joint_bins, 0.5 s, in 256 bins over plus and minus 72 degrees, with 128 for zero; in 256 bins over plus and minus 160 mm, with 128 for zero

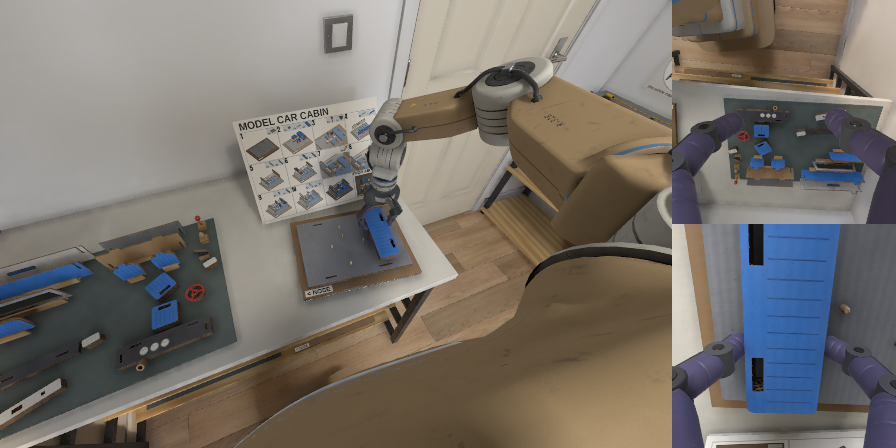R joints 84 39 -115 71 -63 7 51, 415 -383 61, -5 1 -100, 30 95 -1, 51, tips 0 -34 146, 0 34 147. L joints 10 143 48 130 -76 74 69, 180 297 503, 0 1 -100, 4 100 1, 60, tips 0 39 146, 0 -38 146. Torso joints 587. Base. Head -31 52. Camera 80 -40 650, 53 -32 -78, -52 -85 0

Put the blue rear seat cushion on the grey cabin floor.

126 127 128 125 130 128 127 73 128 128 128 128 128 128 128 128 128 128 128 128 128 122 128 128 128 128 128 128 128 128 128 128 128 128
